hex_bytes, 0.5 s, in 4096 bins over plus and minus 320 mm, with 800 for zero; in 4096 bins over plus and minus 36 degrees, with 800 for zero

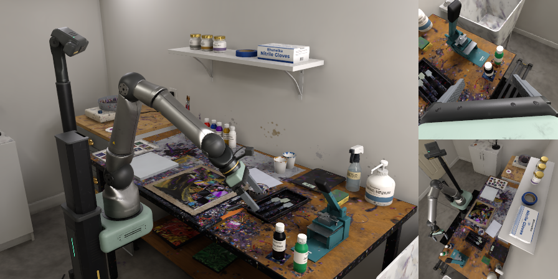R 141 616 1115, 62 78 -12, -19 0 -98, 110. Base. Camera 836, -1 35 94, 100 2 0

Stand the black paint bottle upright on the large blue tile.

7FF7FF7D6800800800000800800800
